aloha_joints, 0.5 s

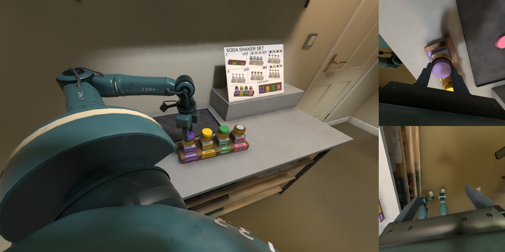R joints 114 39 -101 82 -72 97 -137, 516 -220 280, 0 0 -100, 0 -100 0, 110. L joints 67 97 -69 129 -88 84 -22, 309 385 137, 4 -4 -100, 82 58 1, 44. Torso joints 372. Base. Head 54 40. Camera 80 69 509, 45 62 -64, 81 -59 0
[1.165, 1.686, -1.199, 2.249, -1.543, 1.459, -0.386, 0.40, 1.984, 0.673, -1.755, 1.429, -1.265, 1.692, -2.397, 1.00, 0.372, 0.000, 0.000, 0.000, 0.937, 0.697]

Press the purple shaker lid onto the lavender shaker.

[1.144, 1.653, -1.206, 2.242, -1.586, 1.483, -0.360, 0.32, 1.982, 0.668, -1.756, 1.423, -1.265, 1.693, -2.398, 1.00, 0.372, 0.000, 0.000, 0.000, 0.934, 0.697]
